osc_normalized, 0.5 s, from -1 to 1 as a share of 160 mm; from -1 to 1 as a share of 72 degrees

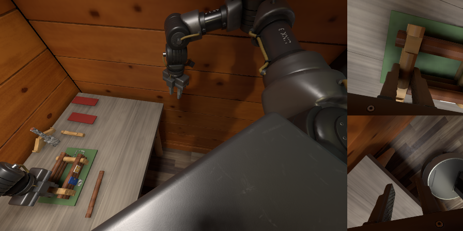R 509 -298 1007, 0 0 -100, -94 -34 0, 36. L 432 329 876, 0 1 -100, 80 -60 0, 20. Base. Camera 111 -38 1502, 49 -31 -82, -53 -85 0

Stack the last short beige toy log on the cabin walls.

[0.000, 0.000, 0.000, 0.000, 0.000, 0.000, 0.35, 0.000, 0.000, 0.000, -0.004, -0.005, 0.000, 0.35, 0.000, 0.000, 0.000]
